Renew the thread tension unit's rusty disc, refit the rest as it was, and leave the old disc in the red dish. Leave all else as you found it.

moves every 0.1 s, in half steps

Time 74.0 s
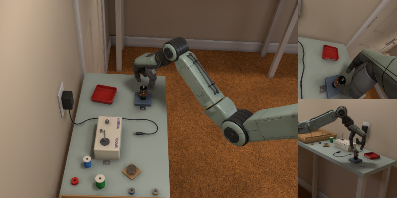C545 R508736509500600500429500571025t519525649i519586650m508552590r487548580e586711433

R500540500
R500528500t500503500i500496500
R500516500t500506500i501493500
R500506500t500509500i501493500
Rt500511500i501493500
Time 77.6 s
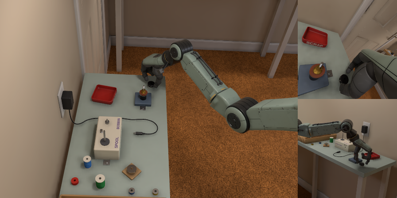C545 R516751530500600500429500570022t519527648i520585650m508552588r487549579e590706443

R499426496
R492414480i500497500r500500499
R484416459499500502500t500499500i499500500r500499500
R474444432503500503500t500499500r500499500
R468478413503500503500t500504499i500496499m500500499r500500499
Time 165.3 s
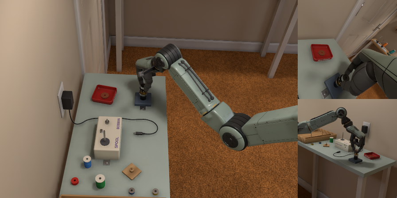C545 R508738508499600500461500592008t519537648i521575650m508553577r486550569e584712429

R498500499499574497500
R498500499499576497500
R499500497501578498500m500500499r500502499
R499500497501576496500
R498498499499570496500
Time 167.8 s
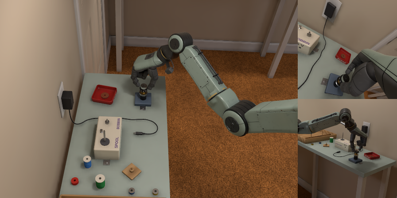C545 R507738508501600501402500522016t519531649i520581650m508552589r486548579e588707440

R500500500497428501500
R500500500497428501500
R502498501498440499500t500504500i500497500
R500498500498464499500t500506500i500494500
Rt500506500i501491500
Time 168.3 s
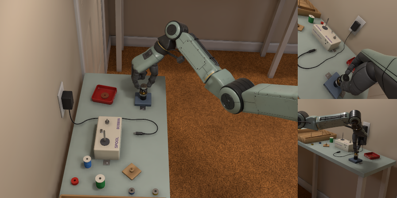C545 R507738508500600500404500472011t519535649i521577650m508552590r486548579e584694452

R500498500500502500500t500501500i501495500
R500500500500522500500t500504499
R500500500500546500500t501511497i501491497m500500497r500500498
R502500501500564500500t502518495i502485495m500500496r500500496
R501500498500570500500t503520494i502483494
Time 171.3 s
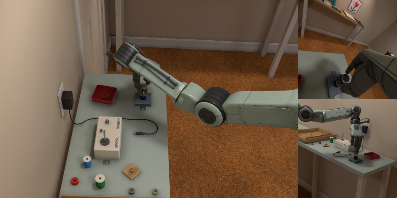C545 R508738508500600500566500575018t518530649i520583650m508551585r486550574e561689434

R500500500500492500500t501494500i499506500r500499506
R500500500500490500500m500500503r500499505
R500496500500492500500m500500502
R500488500
R500480500500492500500t501498500i500502500
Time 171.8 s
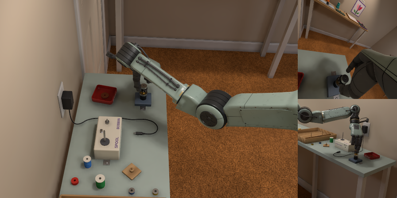C545 R507736508500600500561500579027t519524649i520589650m508552589r487548580e562691433

R500470500500478500500t501494500i500505500
R504466495500470500500t500491500i499508500
R512468489500468500500t500490500i500510500
R518472483500470500500t500492500i500507500
R519472481500472500500
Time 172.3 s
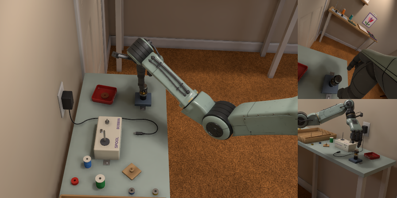C545 R510727506500600500537500593045t519513649i520600650m508552589r487548580e568699430

R519472481500472500500t500498500
R519472481500470500500
R519472481500470500500
R518474483500474500500
R513482487498480499500
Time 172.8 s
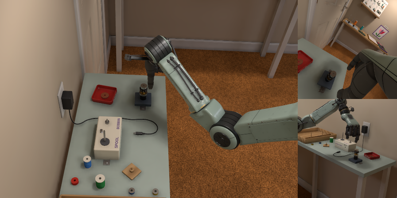C545 R515720501499600500511500599046t519511649i520600650m508552589r487548580e575707427

R506490494
R501498498
hold
hold
hold
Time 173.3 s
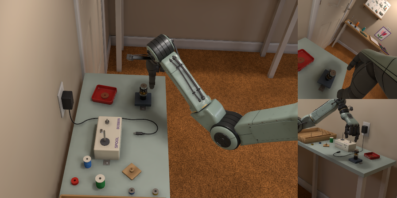C545 R516719500500600500509500600046t519511649i520600650m508552589r487548580e576708427

hold
hold
hold
hold
hold
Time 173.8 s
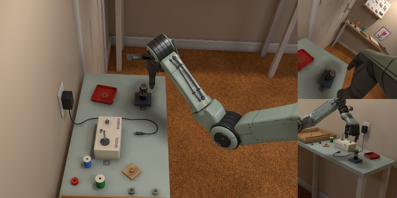C545 R516719500500600500509500600046t519511649i520600650m508552589r487548580e576708427

done
